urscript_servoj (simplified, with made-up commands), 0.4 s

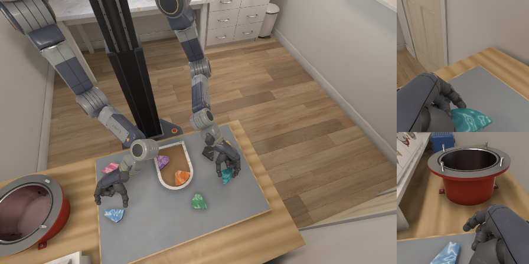R joints -26 30 -3 59 -49 -100 151, 548 -167 70, 57 -25 -79, -40 -92 0, 53, tips 15 0 124, 15 92 126, 6 44 74, -10 40 66, -21 39 59. L joints 55 20 -73 85 -22 -57 110, 580 257 64, 58 -24 -78, -38 -92 0, 23, tips 15 -19 124, 15 -70 125, 6 -44 68, -10 -41 60, -22 -41 54. Torso joints 676. Base. Camera 770 44 763, -49 21 -85, 33 94 4
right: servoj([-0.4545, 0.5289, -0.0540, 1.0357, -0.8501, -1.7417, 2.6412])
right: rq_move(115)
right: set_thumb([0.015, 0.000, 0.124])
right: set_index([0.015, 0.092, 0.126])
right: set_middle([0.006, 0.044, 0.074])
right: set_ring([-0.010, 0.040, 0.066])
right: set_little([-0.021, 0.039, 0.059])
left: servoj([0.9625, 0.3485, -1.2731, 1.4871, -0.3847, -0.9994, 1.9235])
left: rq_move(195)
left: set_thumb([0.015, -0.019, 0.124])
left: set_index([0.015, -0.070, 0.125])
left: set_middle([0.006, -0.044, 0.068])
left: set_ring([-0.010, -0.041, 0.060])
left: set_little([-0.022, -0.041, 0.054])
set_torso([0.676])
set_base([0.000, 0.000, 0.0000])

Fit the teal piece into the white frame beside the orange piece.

right: servoj([-0.4545, 0.5304, -0.0539, 1.0323, -0.8498, -1.7405, 2.6424])
right: set_index([0.015, 0.093, 0.126])
left: servoj([1.2444, 0.4162, -1.5437, 1.5531, 0.0438, -0.7285, 1.4111])
left: rq_move(234)
left: set_thumb([0.016, -0.025, 0.123])
left: set_index([0.015, -0.065, 0.124])
left: set_middle([0.006, -0.044, 0.069])
left: set_little([-0.021, -0.041, 0.054])
set_base([0.000, 0.000, -0.0002])
